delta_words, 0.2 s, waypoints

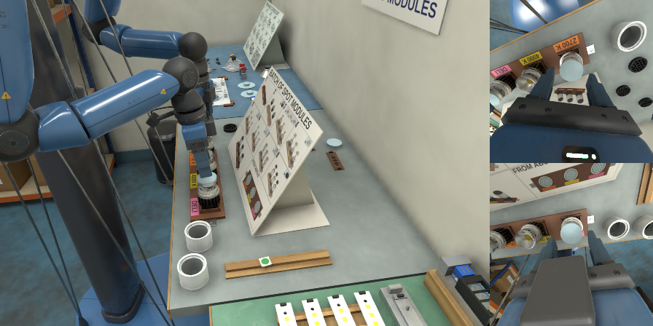R -115 465 699, 12 99 2, 15 0 -99, 61. L -144 473 928, 0 100 0, 39 0 92, 61. Base. Camera 605, -2 56 83, 100 4 0

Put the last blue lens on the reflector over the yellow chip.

R right 0 L up 6 tipaway 0 B500500500
